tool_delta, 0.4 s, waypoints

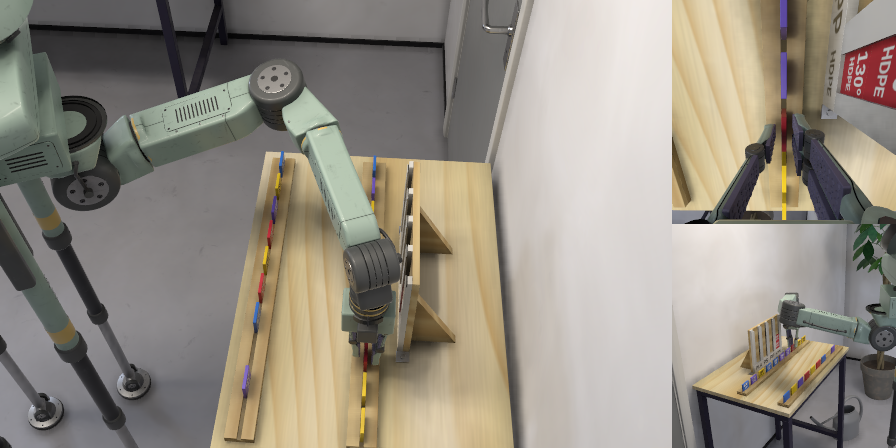R 50 1104 609, 0 100 0, 100 0 -7, 20. Base. Camera 1156, 0 78 63, 100 0 0

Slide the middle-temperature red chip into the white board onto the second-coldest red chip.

R500500500500500499480 B500500500
